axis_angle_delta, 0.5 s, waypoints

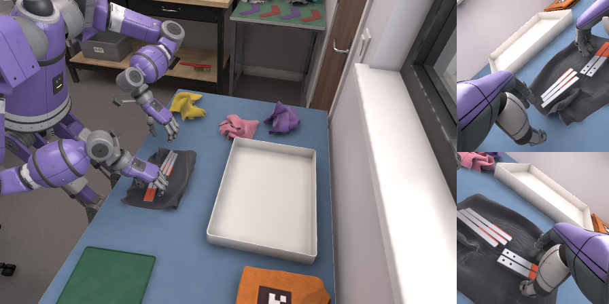R 429 -181 24, -1 7 -100, 99 15 0, 46, tips 15 16 124, 21 77 125, 4 77 125, -12 79 122. L 389 14 66, 0 0 -100, -99 15 0, 49, tips 15 -15 125, 21 -79 125, 4 -79 125, -13 -80 122. Base. Camera 790 -712 762, -15 71 -69, 97 24 3

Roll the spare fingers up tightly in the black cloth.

right position: 0.0 0.1 -0.7; rotation: 0.75 -0.21 0.63 0.1; gripper: 4.6; thumb: 0.0 0.0 0.0; index: 0.0 0.1 0.0; middle: 0.0 0.0 0.0; ring: 0.0 0.1 0.0
left position: -0.4 0.3 0.2; rotation: 0.00 0.00 -1.00 1.5; gripper: 4.9; thumb: 0.0 0.0 0.0; index: 0.0 0.0 0.0; middle: 0.0 0.1 0.0; ring: 0.0 0.0 0.0
base: 0.0 0.0 0.0
